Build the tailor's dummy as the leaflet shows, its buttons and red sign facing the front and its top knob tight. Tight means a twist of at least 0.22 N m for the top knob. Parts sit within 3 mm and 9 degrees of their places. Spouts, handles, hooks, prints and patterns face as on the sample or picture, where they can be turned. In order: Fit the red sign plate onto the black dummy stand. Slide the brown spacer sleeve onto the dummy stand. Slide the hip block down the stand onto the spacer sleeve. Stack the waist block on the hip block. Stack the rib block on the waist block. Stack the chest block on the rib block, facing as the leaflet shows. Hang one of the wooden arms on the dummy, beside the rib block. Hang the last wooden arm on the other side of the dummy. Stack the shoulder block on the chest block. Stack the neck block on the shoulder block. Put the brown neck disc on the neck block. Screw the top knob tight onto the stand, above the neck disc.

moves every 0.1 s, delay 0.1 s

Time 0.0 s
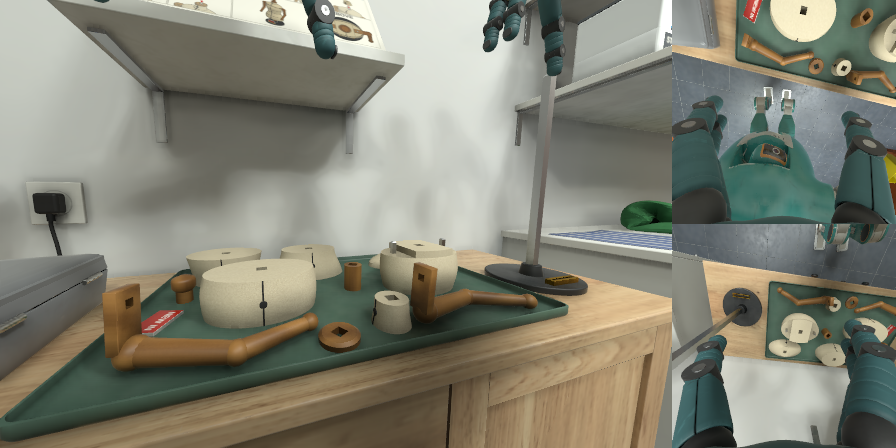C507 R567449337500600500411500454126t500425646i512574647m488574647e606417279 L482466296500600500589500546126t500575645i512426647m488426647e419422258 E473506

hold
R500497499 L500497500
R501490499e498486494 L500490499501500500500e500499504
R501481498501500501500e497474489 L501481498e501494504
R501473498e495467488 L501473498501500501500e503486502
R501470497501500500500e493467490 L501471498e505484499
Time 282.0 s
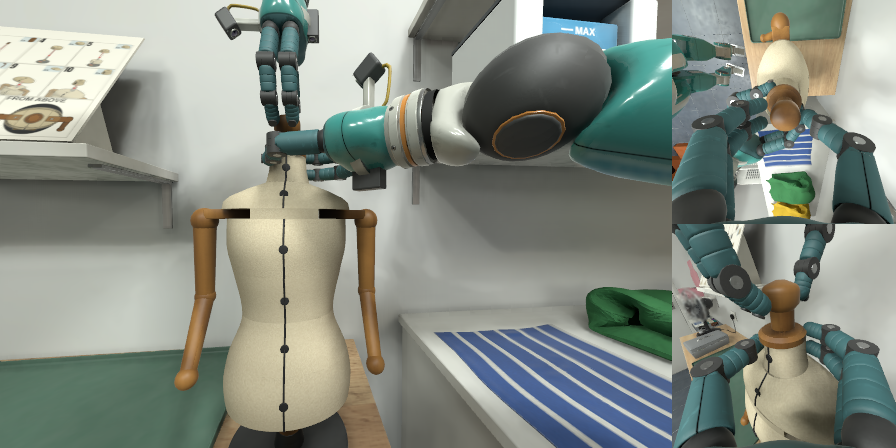C502 R485483326421502561561500579040t500472645i512528646m488530646e599499264 L484469326500600503487497599036t500528646i512474646m488474647e430420275 E510502

L500500500500444499500
L500500500500444500500e509491491
L500499500499445500500
L500500500499445499500e505497497
L500500500500444499500
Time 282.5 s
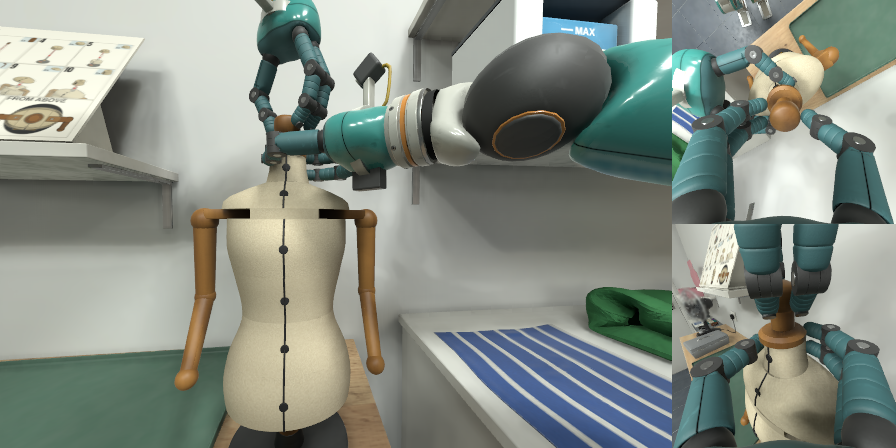C502 R485483326421502561561500579040t500472645i512528646m488530646e599499264 L485469327499600501408498540036t500528646i512474646m488474647e435415271 E510502

L500500500500447500500
L501500499500457500500
L500500500499468500500
L500500500500483500500
L500500500
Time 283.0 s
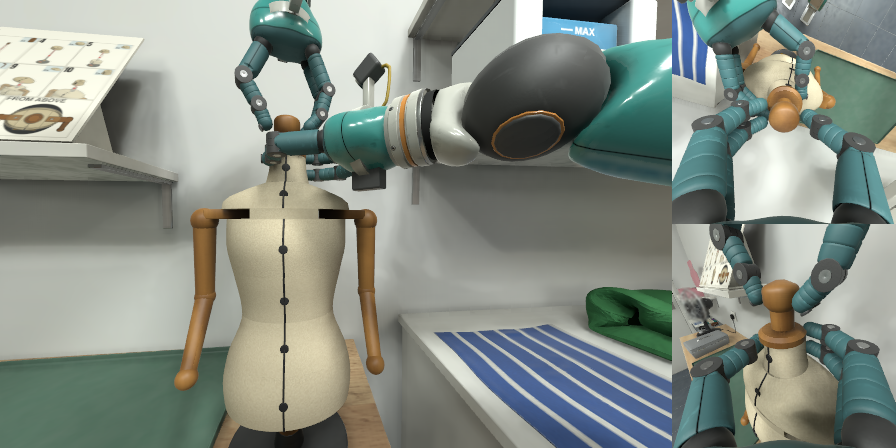C502 R485483326421502561561500579040t500472645i512528646m488530646e599499264 L485469327499600500410499457036t500528646i512474646m488474647e437413269 E510502

hold
L500500500500500500500
L500500500
Lt500495500i500504500m500504500
Li500505500m500505500
L500500500500501500500t500494500m500505500
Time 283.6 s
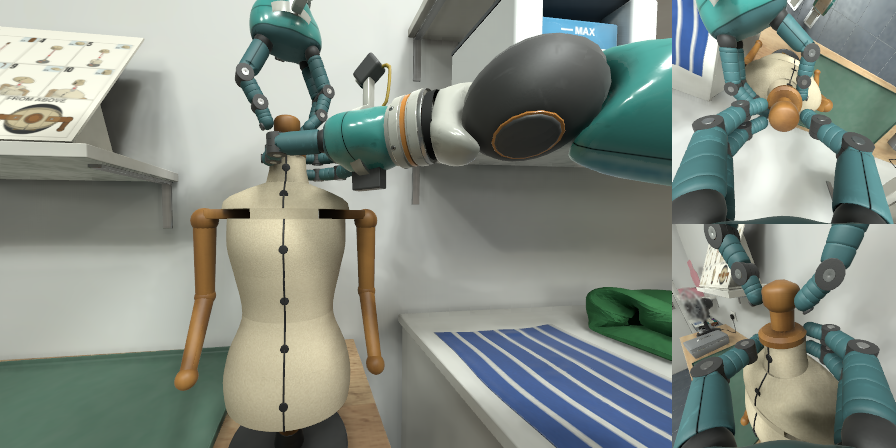C502 R485483326421502561561500579040t500472645i512528646m488530646e599499264 L484469327499600500412499453033t500525646i512476646m488475647e438413268 E510502

L500500501500502500500t500499500i500505500m500505500
Li500505500m500505500
L500500500500502500500i500505500m500502500
L500500500500503500500t500491498i500503499m500504499
L500500500500505500500t500479492i500512495m500513495
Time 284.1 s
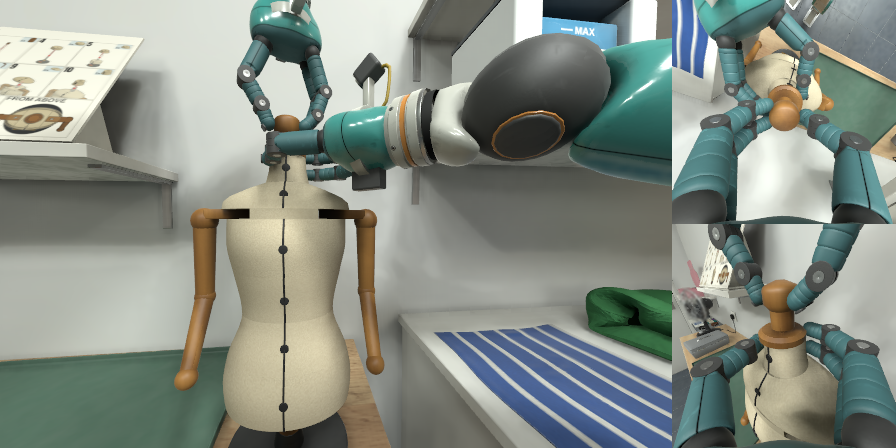C502 R485483326421502561561500579040t500472645i512528646m488530646e599499264 L484469327499600500410499456027t500525646i512481647m488480647e437413269 E510502

L500500500500508500500t500468485i500521491m500522491
L500500500500516500500t500467482i500524489m500524489
L501500500500525500500t500467483m500525489
L501499500500538500500
L501499500500550501500t500468484
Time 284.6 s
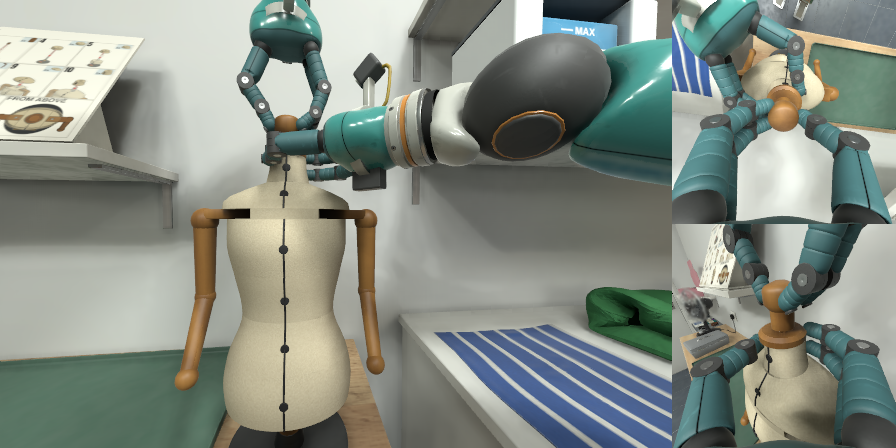C502 R485483326421502561561500579040t500472645i512528646m488530646e599499264 L484469327499600500401499485023t500521645i512482646m488481646e436414270 E510502

L501499500500556501500
L501500500500557501500
L501500499500557501500e495507506
L501499499500557501500
L501500499500557501500
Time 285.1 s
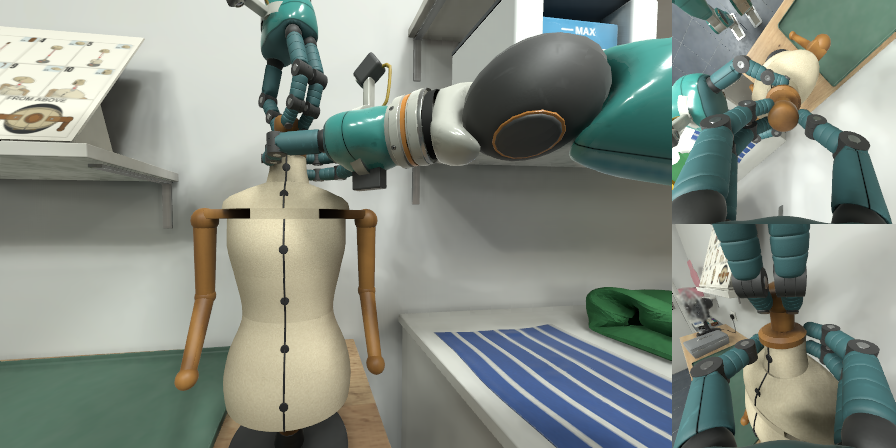C502 R485483326421502561561500579040t500472645i512528646m488530646e599499264 L484469327498600501435498576023t500521645i512482646m488481646e432419274 E510502

L501500499500557501500
L501500499500556501500
L501500499500556501500e495507505
L500500499500557501500
L500500499500557501500
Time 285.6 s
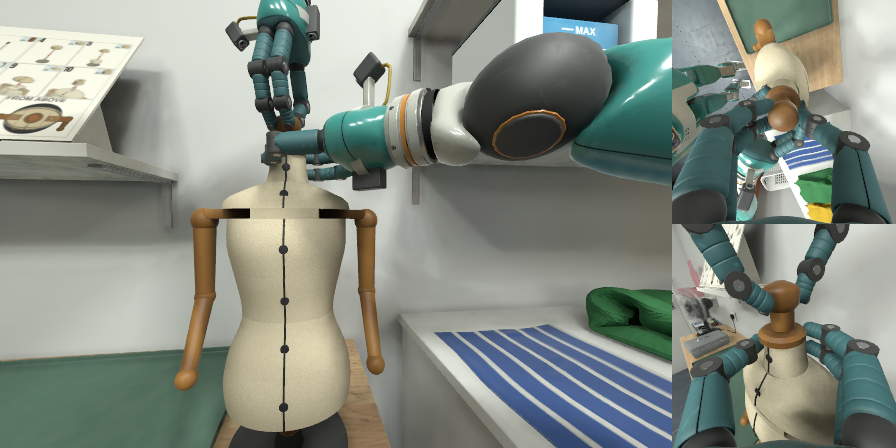C502 R485483326421502561561500579040t500472645i512528646m488530646e599499264 L485470327499600503533498594023t500521645i512482646m488481646e429423278 E510502

L500500499500557501500
L500500499500557501500e495507504
L500500499500556500500
L500500499500556500500
L499500499501557501500
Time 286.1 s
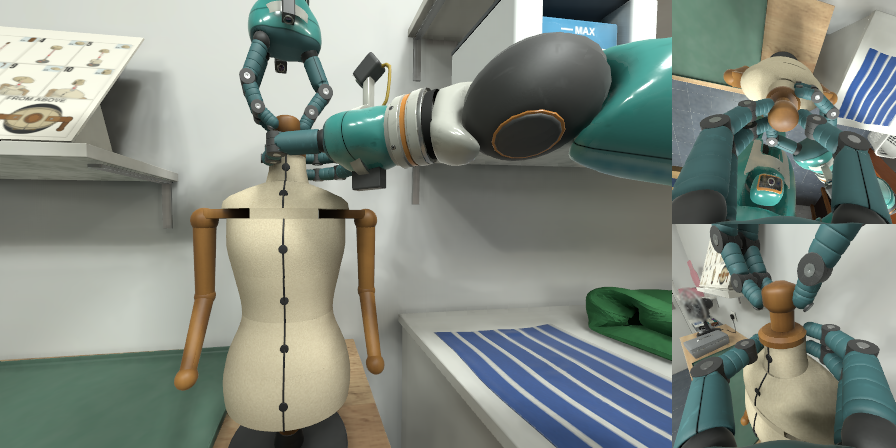C502 R485483326421502561561500579040t500472645i512528646m488530646e599499264 L485470327500600503598499519023t500521645i512482646m488481646e426428281 E510502

L499500499501557501500
L499500500500557501500e498507504
L499500500500556500500
Rt500531487i500474492m500471490 L499500500500556500500
L499500500500557501500
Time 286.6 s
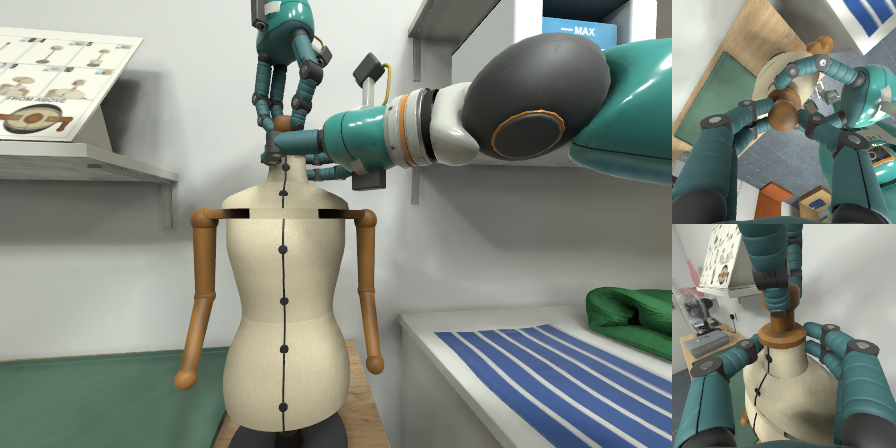C502 R485483326421502561561500579040t500472645i512528646m488530646e599499264 L485470327502600502557500418023t500521645i512482646m488481646e425434285 E510502

L500500500500557501500
L500500500500556501500e502503502
L500500500500556500500e501497498
L500500500501555500500
L500500500501546500500
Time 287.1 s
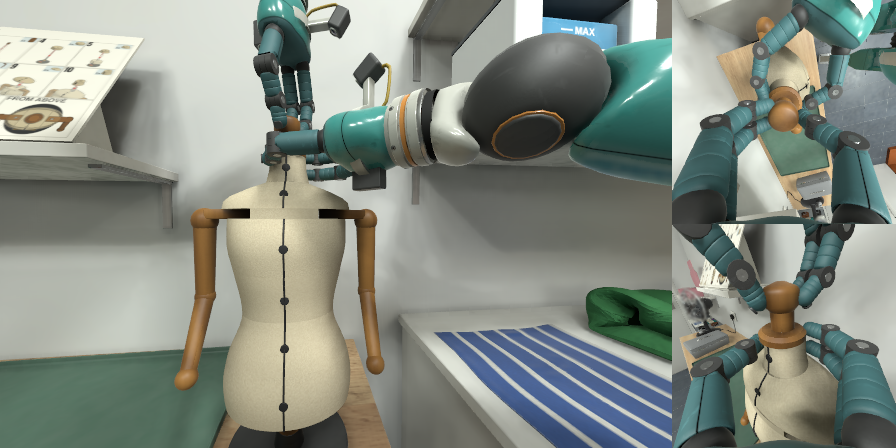C502 R485483326421502561561500579040t500472645i512528646m488530646e599499264 L485470327502600500468500405023t500521645i512482646m488481646e425435286 E510502

L501500500500534501500
L501500501500519501500
hold
hold
hold
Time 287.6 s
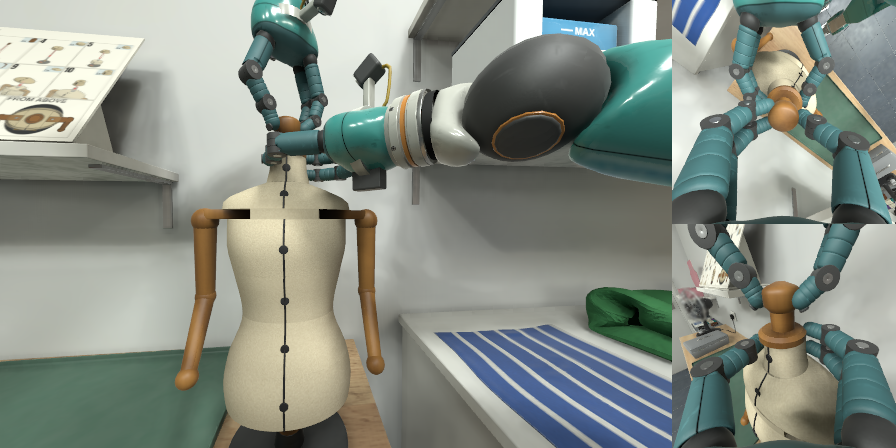C502 R485483326421502561561500579040t500472645i512528646m488530646e599499264 L485470327500600500432500427023t500521645i512482646m488481646e426437287 E510502

L501500500500498499500t500483494i500512496m500513496
L501500500500495499500t500499500i500501500m500501500
L501500500500490500500t500501500i500499500m500499500
L501501500500485500500t500502500i500497500m500497500
L500500500500475499500t500503500i500496500m500496500e499494496
L500499500500465499500t500504500i500494500m500495500
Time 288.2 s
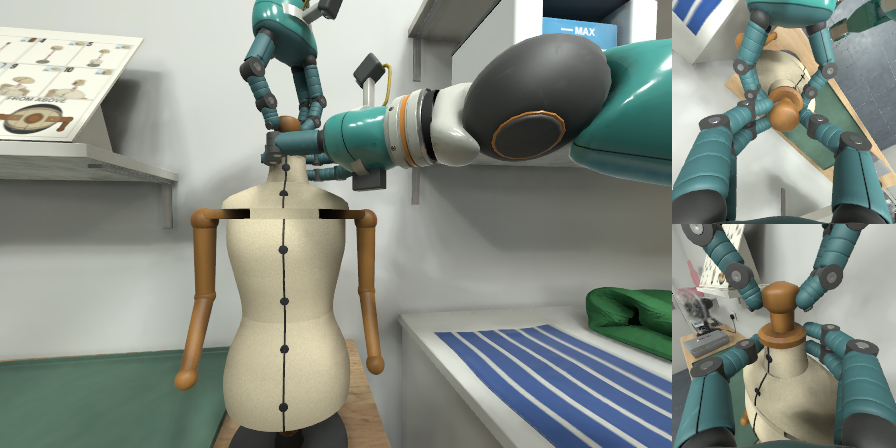C502 R485483326421502561561500579040t500472645i512528646m488530646e599499264 L485470327501600500442500418028t500524646i512480646m488479647e426437287 E510502

L500499500500456500500m500496500
L500500500499449500500t500501500
L500499500500445499500i500498500
L500499499500444499500e498490493
L500500499500444499500
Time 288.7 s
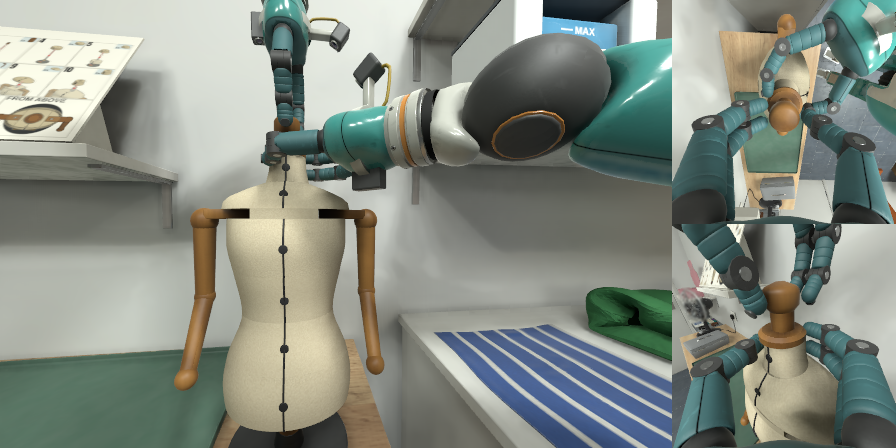C502 R485483326421502561561500579040t500472645i512528646m488530646e599499264 L485470327502600501521500402036t500528646i512474646m488474647e425433285 E510502

L500500500500444499500
L500500500499444499500
L500500499499444499500e502490493
L500500500500444500500
L500499499500445500500
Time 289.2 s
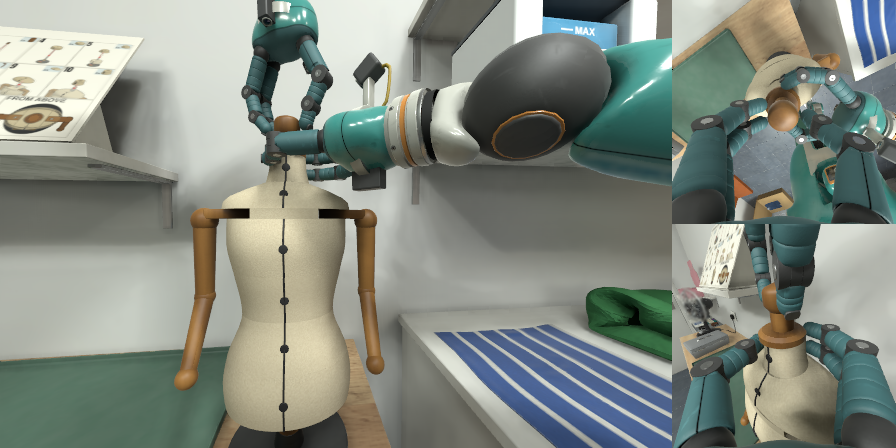C502 R485483326421502561561500579040t500472645i512528646m488530646e599499264 L485470327502600502598499478037t500528646i512474646m488474647e426427280 E510502

L500500500500445499500
L500500500500444499500e504490492
L500500500499444499500
L501499499499444499500
L500500499499444500500
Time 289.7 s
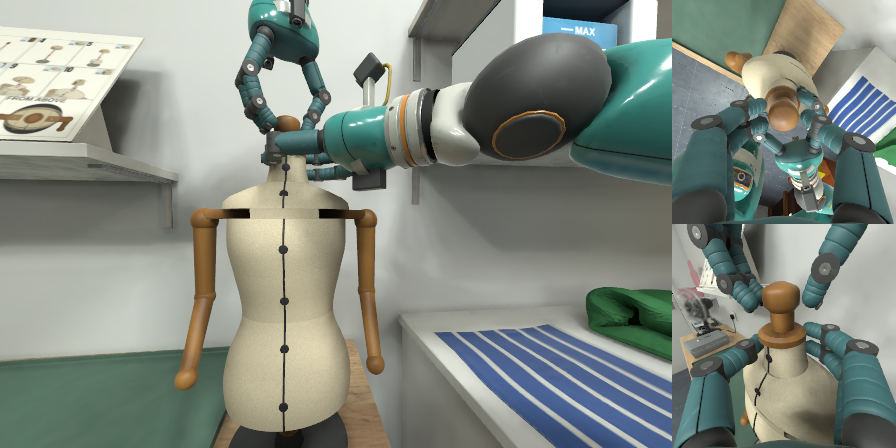C502 R485483326421502561561500579040t500472645i512528646m488530646e599499264 L485469327501600503576498565037t500528646i512474646m488474647e427423278 E510502

L500500500500445500500e508490492
L500500500500445500500
L500500500500444499500
L500500500500444499500
L500500500499444499500e510490491
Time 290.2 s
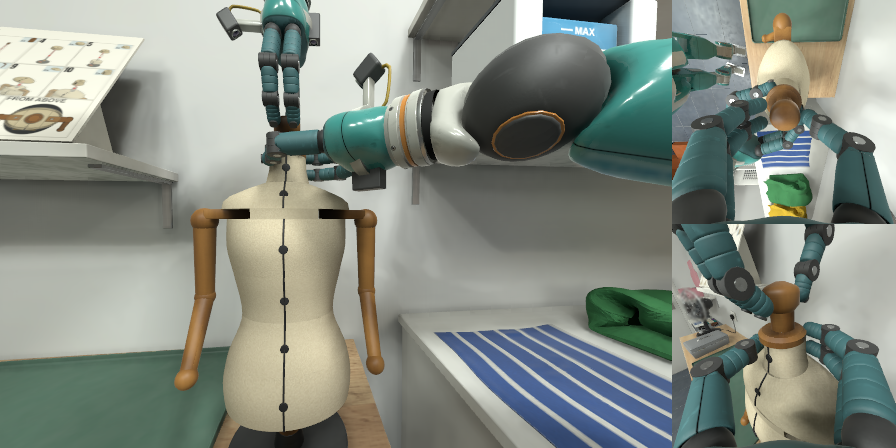C502 R485483326421502561561500579040t500472645i512528646m488530646e599499264 L485470327499600502484498599037t500528646i512474646m488474647e431419274 E510502

L500500500499444500500
L501499500500445500500
L500500500500445500500e503498498
L500500500500444499500e498502502
L500500500500444499500
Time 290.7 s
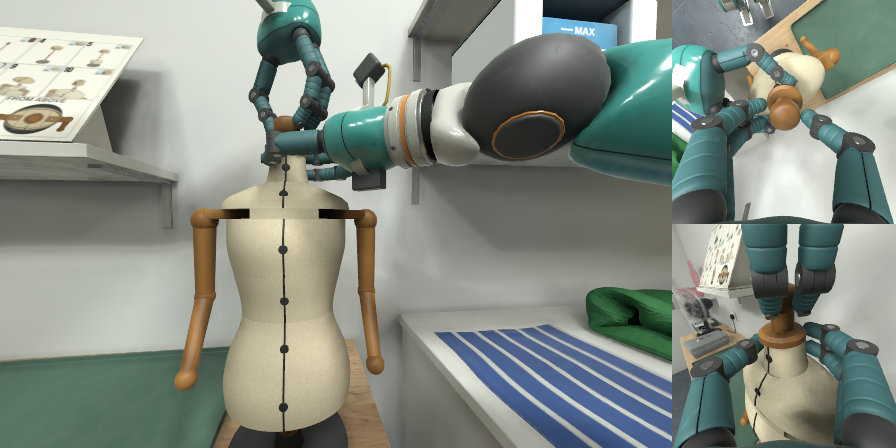C502 R485483326421502561561500579040t500472645i512528646m488530646e599499264 L485469327499600501407499537037t500528646i512474646m488474647e435415271 E510502

L500500500500446499500
L500500500499456500500
L500500500499469500500
L500500500500484500500
L500500499500494500500
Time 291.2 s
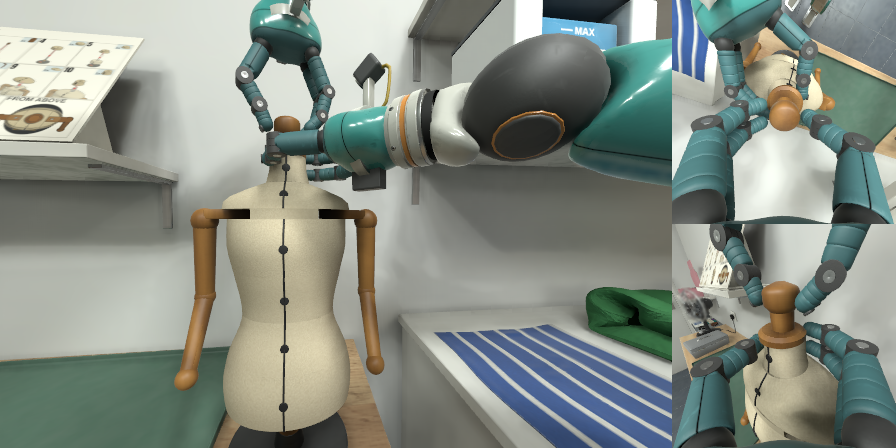C502 R485483326421502561561500579040t500472645i512528646m488530646e599499264 L485469327500600500413500451037t500528646i512474646m488474647e437413269 E510502

hold
L500500500
Lt500495500i500504500m500504500
L500500500500501500500t500494500m500505500
L500500499500502500500t500494500i500504500m500505500
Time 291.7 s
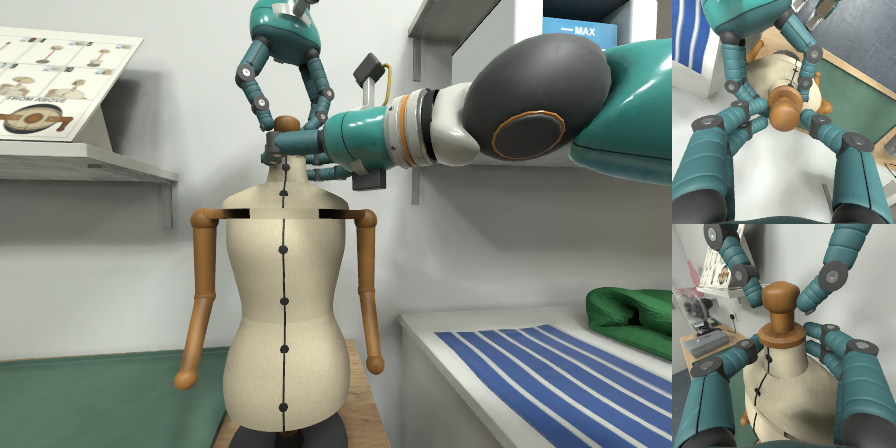C502 R485483326421502561561500579040t500472645i512528646m488530646e599499264 L485470327500600500414500449033t500525646i512475646m488475647e437413269 E510502

Lt500500499i500504501m500505500
L500499500501501500500i500504500m500505500
L500500500500502500500i500505500m500501500
L500500499500503500500i500506500m500499500
L500500499500505500500i500501500m500502499
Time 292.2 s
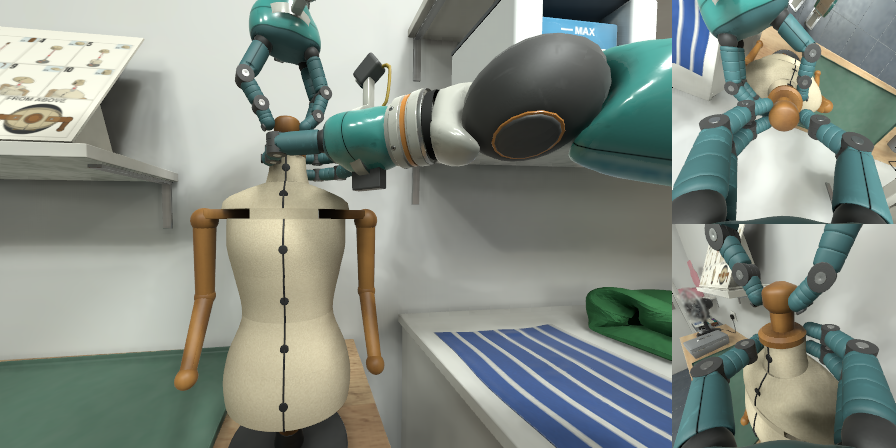C502 R485483326421502561561500579040t500472645i512528646m488530646e599499264 L484469327500600500412500453028t500525645i512481647m488479647e437413269 E510502

L500500499500508500500t500488497i500509497m500511497
L499500500500516500500t500478492i500516493m500519493
L500500500500525500500t500477491i500517493m500519493
L500500500500538500500t500477491i500517493m500520493
L500500500500550500500i500517493
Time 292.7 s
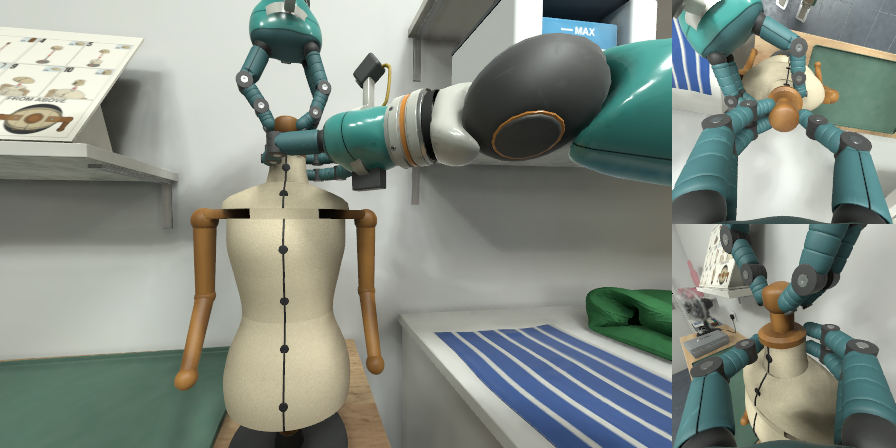C502 R485483326421502561561500579040t500472645i512528646m488530646e599499264 L485470327500600500402500481023t500522645i512483646m488481646e436414270 E510502

L500500500501556500500t500477490i500518493m500520492
L500500500501557500500t500475489i500519492m500521491
L501500500501557501500t500473488i500520492m500523491
L501500500500557501500t500472487i500521491m500523490e496507506
L501500500500557501500t500470485i500523490m500525489
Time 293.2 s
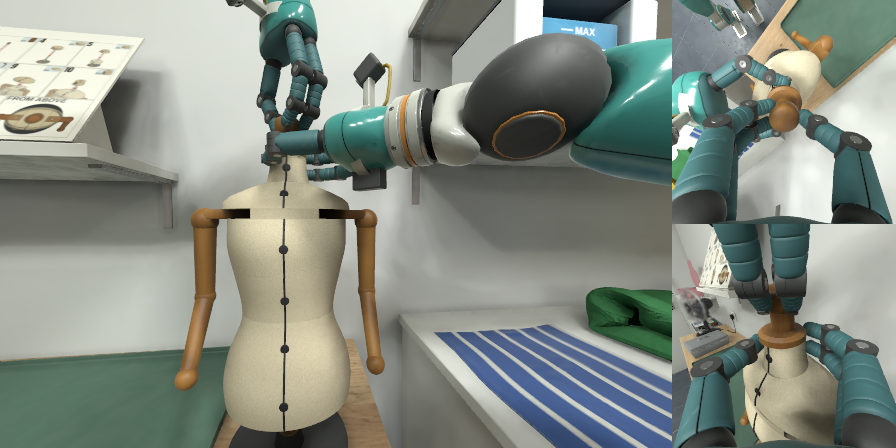C502 R485483326421502561561500579040t500472645i512528646m488530646e599499264 L484470327499600501433498574023t500522645i512483646m488482646e431419274 E510502

L501500500500557500500t500469485
L501500499500557500500
L501500499501557500500
L501500499501557501500
L501500499501558501500e497507505
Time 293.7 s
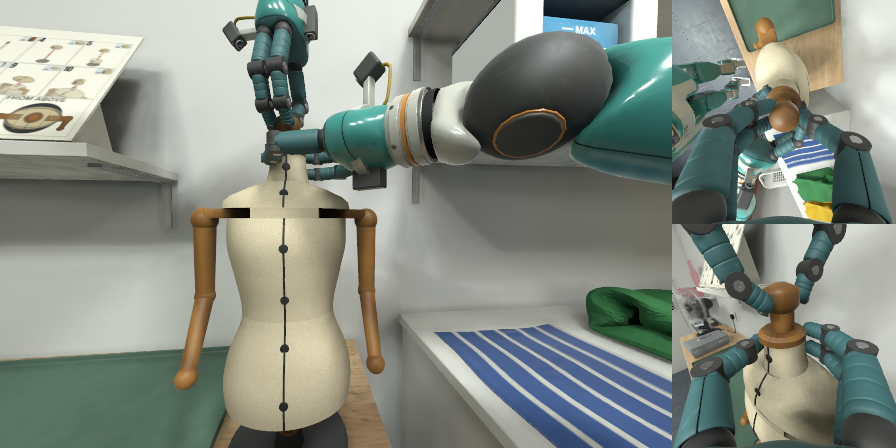C502 R485483326421502561561500579040t500472645i512528646m488530646e599499264 L484470327500600502531498595022t500522645i512484646m488482646e427424278 E510502

L501500499500557501500
L501500498500557500500
L501500498500557500500
L501500498501558500500e498507505
L501500498501558501500
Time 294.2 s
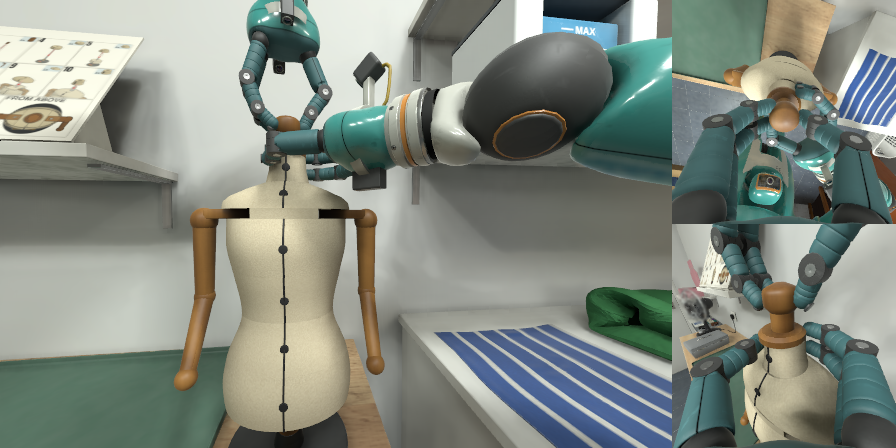C502 R485483326421502561561500579040t500472645i512528646m488530646e599499264 L484470327501600502598499520022t500522645i512483646m488482646e426429282 E510502

L501500498500557501500
L500500498500557501500
L500501499500557500500e499507504
L500501498500557501500
R500500499 L500500498500557501500
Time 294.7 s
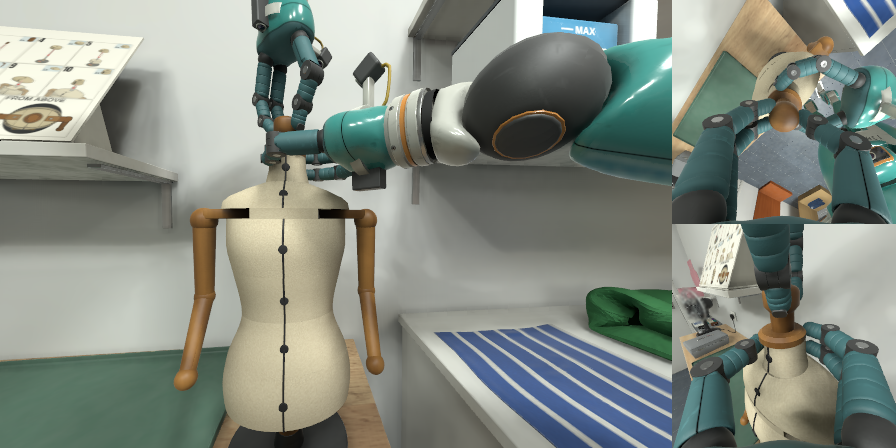C502 R485483326421502561561500579040t500472645i512528646m488530646e599499264 L485470327502600502566500425022t500522645i512483646m488482646e425433284 E510502

L499501499500558501500
L499501499500558501500e501501501
L499501499500557501500
L500501499500555501500e501502501
L499501500500546501500
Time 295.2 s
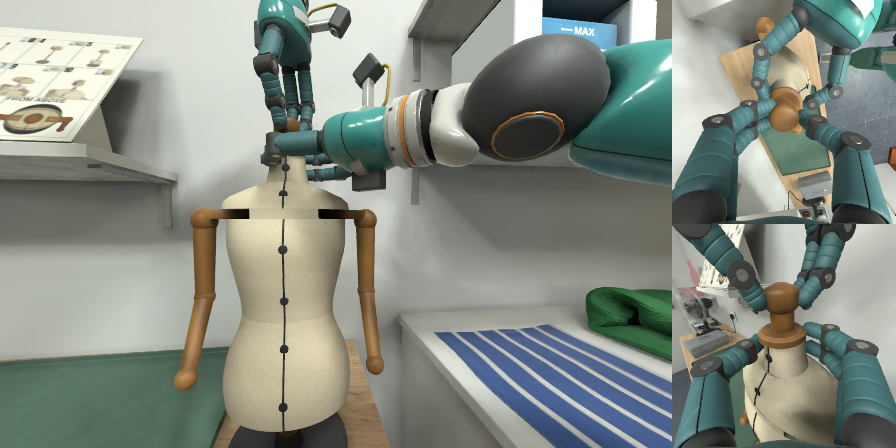C502 R485483326421502561561500579040t500472645i512528646m488530646e599499264 L485470327501600501468501405022t500522645i512483646m488481646e425436286 E510502

L500501500500534501500
L500501500500519500500
hold
hold
hold
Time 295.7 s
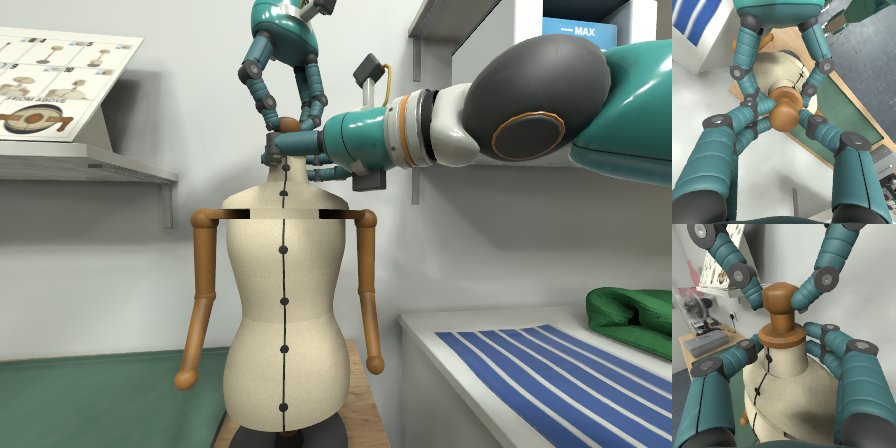C502 R485483326421502561561499579040t500472645i512528646m488530646e599499264 L485470327501600500431501427022t500522645i512483646m488481646e426437287 E510502

L500501500500498500500t500484494i500512496m500513496
L500501500500495500500t500499500i500501500m500501500
L500501500500491500500t500501500i500499500m500499500
L500501500500485500500t500502500i500497500m500498500
L499500500500474500500t500503500i500496500m500497500
L499499500499465500500t500504500i500493500m500494500
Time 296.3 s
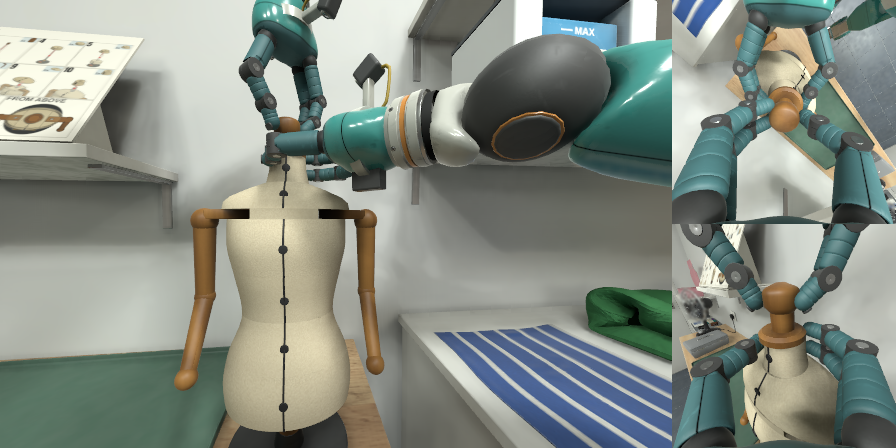C502 R485483326421502561561500579040t500472645i512528646m488530646e599499264 L485470327501600500445501416028t500525645i512480647m488479647e426437287 E510502

L500499499499455499500t500504500i500492500e499492495
L500500499500448499500t500501500i500495500
L500499499500445499500i500498500
L500500500499444499500
L500500500499444499500e500491494
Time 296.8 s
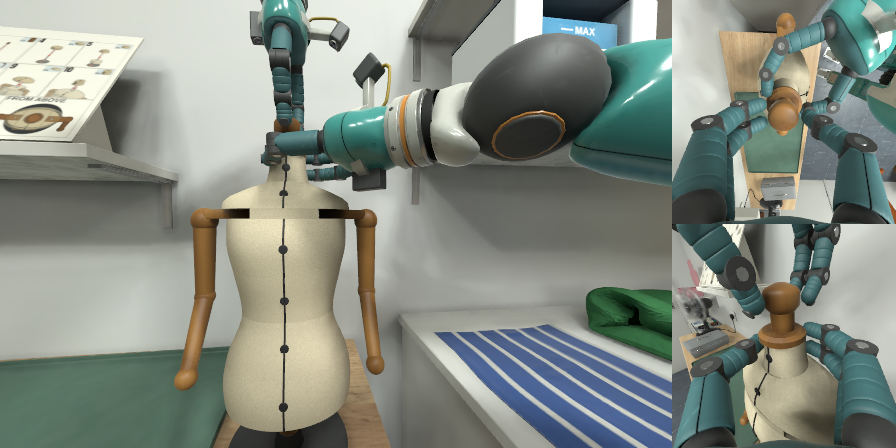C502 R485483326421502561561499579040t500472645i512528646m488530646e599499264 L485470327502600501521500402038t500528645i512473647m488473647e425434285 E510502

L500499500500444499500
L500499499500444499500
L499500499499444499500
L500500499499444499500e502490493
L500500500499445499500
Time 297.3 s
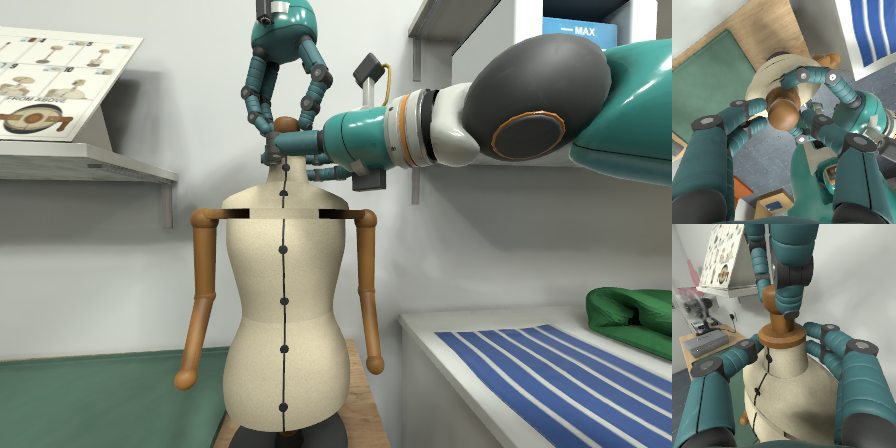C502 R485483326421502561561499579040t500472645i512528646m488530646e599499264 L485470327502600502595498468037t500528645i512473647m488473647e425429282 E510502

L500500499499445500500
L500500499499444500500
L501499500500444500500e504490492
L500500500500444499500
L500500499500444499500e505489491
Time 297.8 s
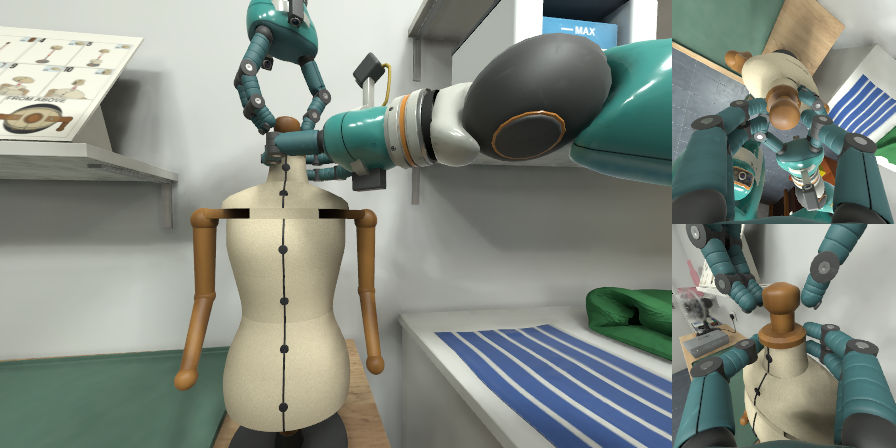C502 R485483326421502561561499579040t500472645i512528646m488530646e599499264 L485470327501600503577497564037t500528645i512473647m488473647e426424278 E510502

L500500499500444499500
L501500499499444499500
L500501500499445499500
L500499500499445500500e510491493
L500499500499444500500
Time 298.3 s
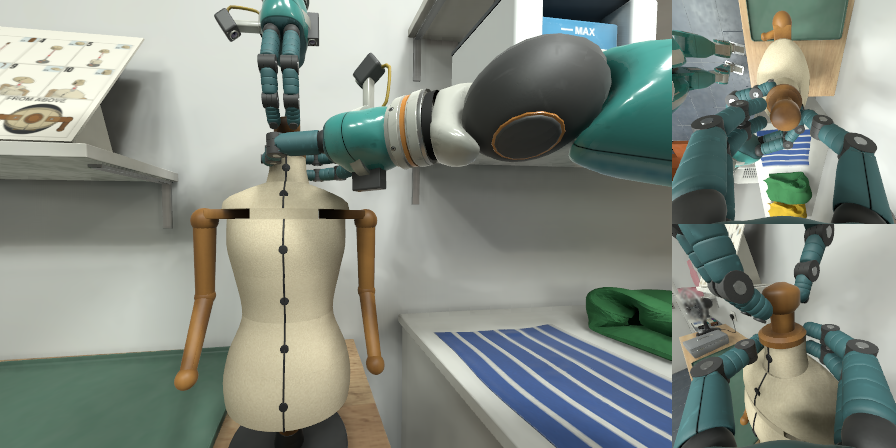C502 R485483326421502561561499579040t500472645i512528646m488530646e599499264 L485470326500600503484497599037t500528645i512473647m488473647e429420274 E510502

L501500500500444500500
L500500500500444499500
L500500499500444499500
L500500500500444499500e505497497
L500500500499445500500e501501500
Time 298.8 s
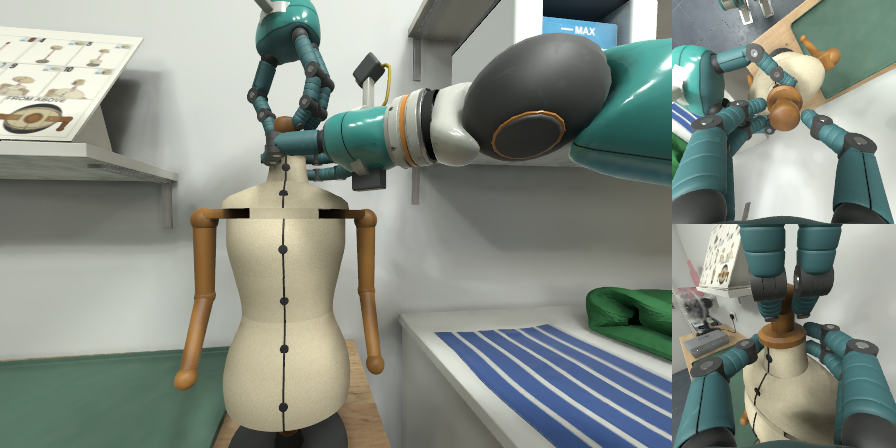C502 R485483326421502561561499579040t500472645i512528646m488530646e599499264 L485470327499600502404498527037t500528645i512473647m488473647e435415270 E510502

L499500500499447500500
L500500500500456500500
L500499499500468499500
L500500499500483499500
Rt500530488i500474491 L500500500500494500500
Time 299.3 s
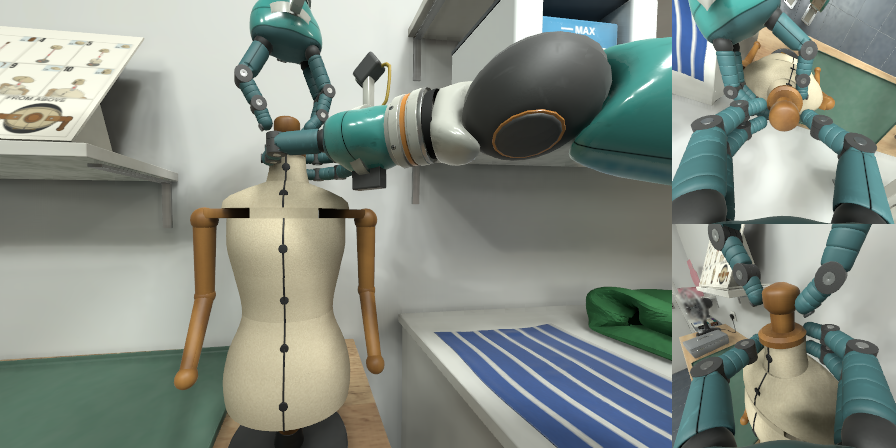C502 R485483326421502561561499579040t500472645i512528646m488530646e599499264 L484469327499600500411499454037t500528645i512473647m488473647e436414269 E510502

L500500500
hold
Lt500497501i500504500m500505500
L500500500500501500500t500496501i500505500m500506500
L501500500t500495500i500505500m500506500
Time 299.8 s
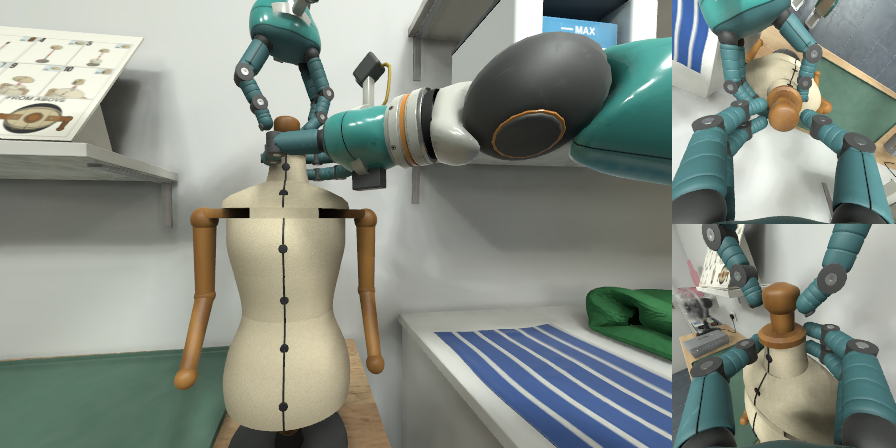C502 R485483326421502561561499579040t500472645i512528646m488530646e599499264 L484470327499600500414499450032t500526646i512476647m488476647e436414269 E510502

L501500500500502500500t500494500i500505500m500506500
Lt500499500i500505500m500506500
L500500500500502500500i500505500m500501500
L500500500500503500500i500505500m500501499
L500500500500505500500t500491497i500504498m500507497
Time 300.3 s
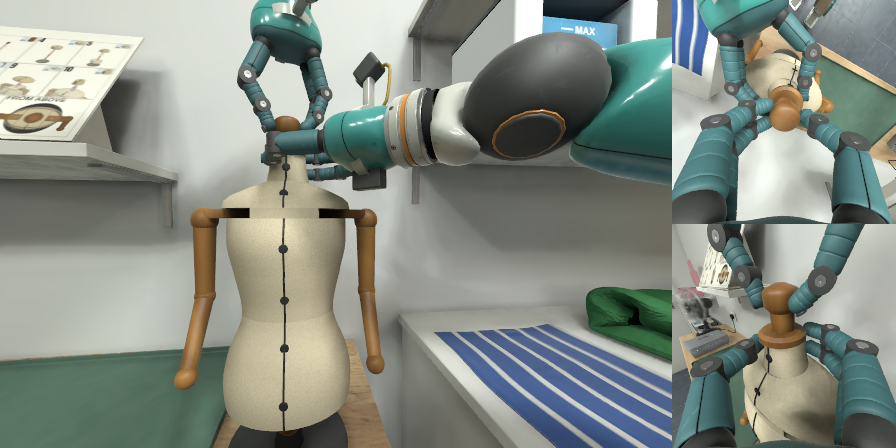C502 R485483326421502561561499579040t500472645i512528646m488530646e599499264 L485470327499600500412499452027t500525646i512481647m488480648e436414269 E510502

L500500500500508500500t500479492i500512495m500516494
L500500500500515500500t500473489i500517493m500520493
L500500500500525500500t500473488i500517493m500520492
L500500500500537501500t500471486i500519492m500522491
L500500500500547501500t500468484i500522490m500525489
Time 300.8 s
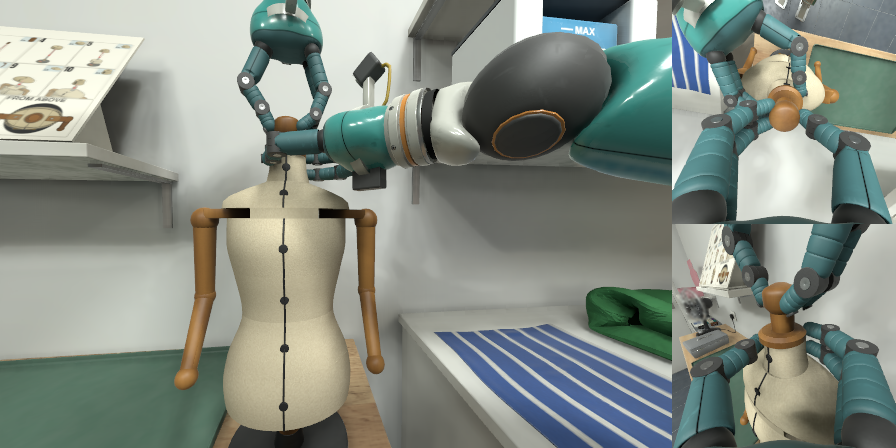C502 R485483326421502561561499579040t500472645i512528646m488530646e599499264 L485470327499600500402499481023t500523645i512483646m488482646e435415271 E510502

L500500500500551500500t500467483i500523490m500526489
L501500500500552500500
L501500500500553501500
L501500500500553501500e496506505
L501500500500553501500
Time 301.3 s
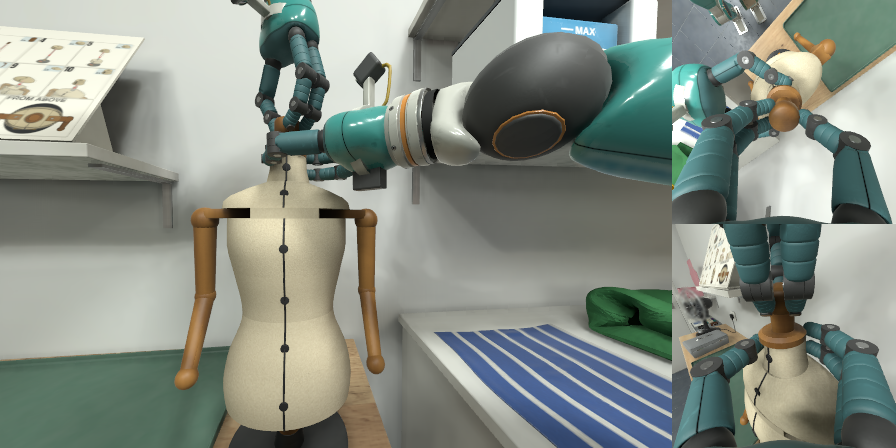C502 R485483326421502561561499579040t500472645i512528646m488530646e599499264 L485470327498600501427498568023t500522645i512483646m488482646e431419275 E510502

L501500500501552501500
L501500500501552501500
L501500500500553501500
L501500500500553501500
L501500500501553500500e495506504
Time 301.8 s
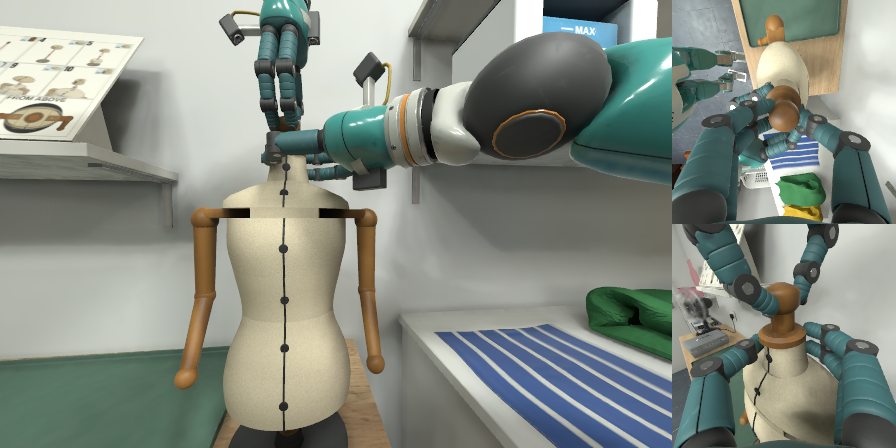C502 R485483326421502561561499579040t500472645i512528646m488530646e599499264 L484470327499600502515498599023t500522645i512483646m488482646e428424278 E510502

L501500499501553500500
L501500499501551500500
L501500500500542501500
L501500499500532500500
L501500499501522500500
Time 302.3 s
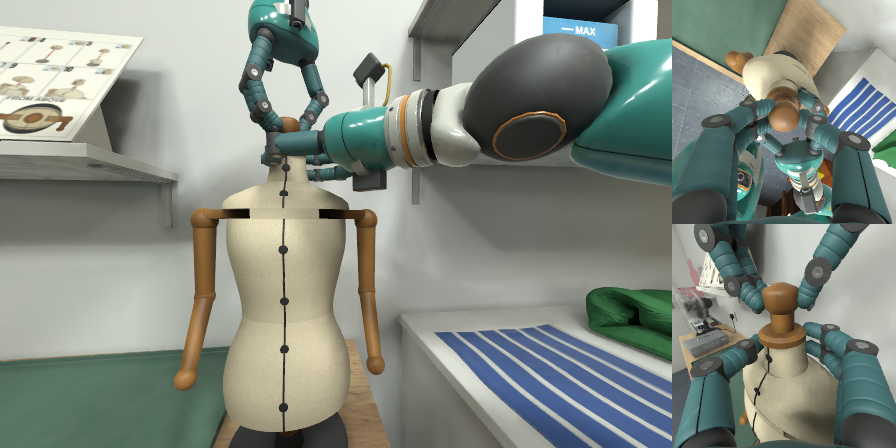C502 R485483326421502561561499579040t500472645i512528646m488530646e599499264 L485470327500600502585499553023t500522645i512483646m488482646e426428281 E510502

L501500499501514500500
L501500499500507500500
L501500499500503499500
hold
hold
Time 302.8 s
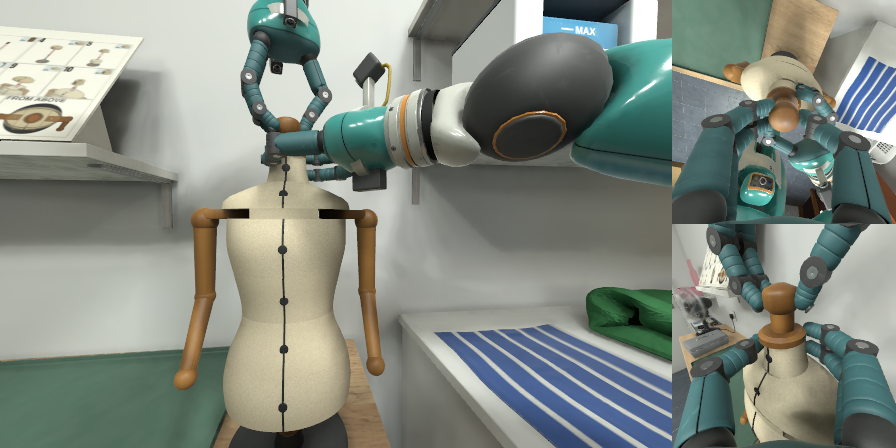C502 R485483326421502561561499579040t500472645i512528646m488530646e599499264 L485470327501600503593499537023t500522645i512483646m488482646e426429282 E510502

L501500499500508500500
L501500499500515500500
L501500500501519500500
L501500499501519500500
L501500499501519500500e500500500
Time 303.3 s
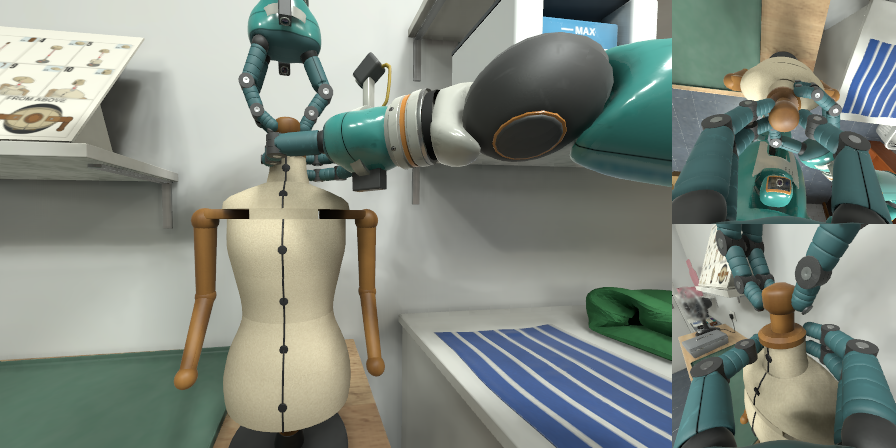C502 R485483326421502561561499579040t500472645i512528646m488530646e599499264 L485470327500600503599499517023t500522645i512483646m488482646e425430282 E510502

L501500500500519501500
L501500500500519501500
L500500500500519500500
L500500499501519500500
L500500499501519500500
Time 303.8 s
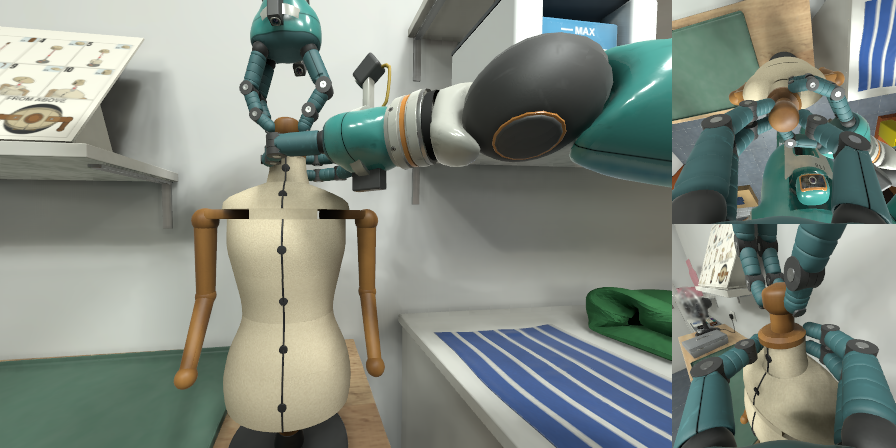C502 R485483326421502561561499579040t500472645i512528646m488530646e599499264 L485470327500600503599500483022t500522645i512483646m488482646e426431283 E510502

L501500500500519500500
L500500500500519500500
L500500500500519501500
L500500500500518501500
L500500500500514500500
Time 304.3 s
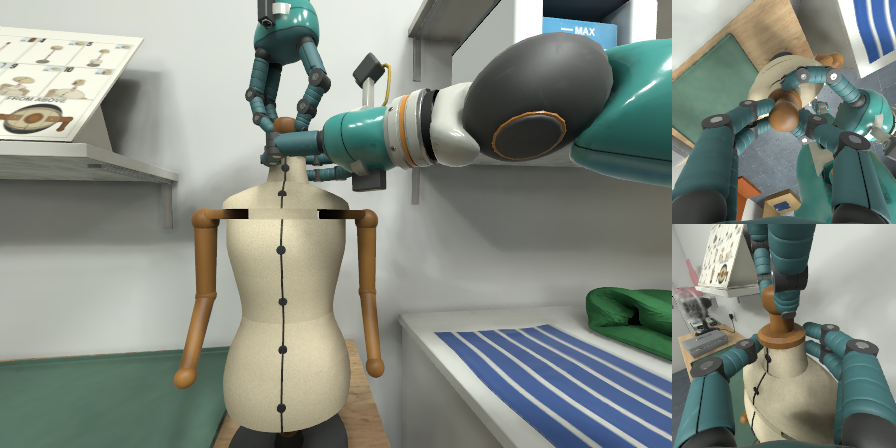C502 R485483326421502561561499579040t500472645i512528646m488530646e599499264 L485470327500600503587502451022t500522645i512483646m488482647e425433284 E510502

L500500500500510500500
L500500500500508500500
L500500500501507500500
L500500500501507500500
L500500500500507500500
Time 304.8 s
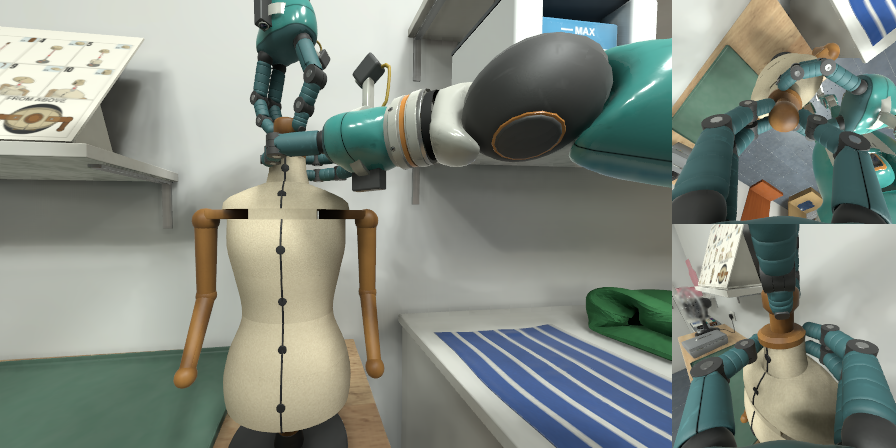C502 R485483326421502561561499579040t500471645i512527646m488529646e599499264 L485470327500600503578502438022t500522645i512483646m488482647e425433285 E510502

R500500500500500500500 L500500500500498500500
hold
hold
hold
hold
L500493497501496499500t500482493i500514495m500515495
